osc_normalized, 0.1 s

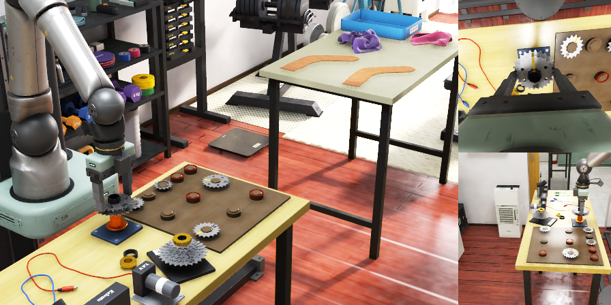R 373 -66 84, 0 0 -100, -1 100 0, 79. Camera 1442 -1097 900, -53 73 -43, 81 58 -1

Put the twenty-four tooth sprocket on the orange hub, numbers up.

[0.000, 0.000, -0.009, 0.000, 0.000, 0.000, -0.25]
